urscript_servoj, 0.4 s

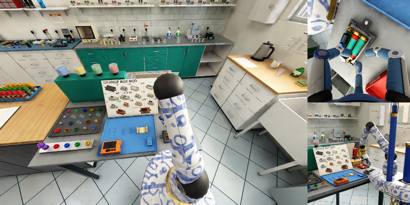R joints -24 36 -32 113 18 63 -19, 376 -9 50, -43 1 -90, 90 0 -43, 34, tips 0 -26 132, 22 12 133, -21 12 133. Torso joints 593. Base. Camera 20 144 717, 68 -6 -73, -9 -100 0
servoj([-0.4250, 0.6262, -0.5598, 1.9760, 0.3081, 1.0994, -0.3259])
rq_move(194)
set_thumb([0.000, -0.026, 0.132])
set_index([0.022, 0.012, 0.133])
set_middle([-0.021, 0.012, 0.133])
set_torso([0.593])
set_base([0.000, 0.000, 0.0000])

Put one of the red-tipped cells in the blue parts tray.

servoj([-0.4193, 0.6465, -0.5489, 1.9868, 0.3188, 1.0641, -0.3313])
rq_move(193)
set_thumb([0.000, -0.025, 0.132])
set_middle([-0.022, 0.012, 0.133])
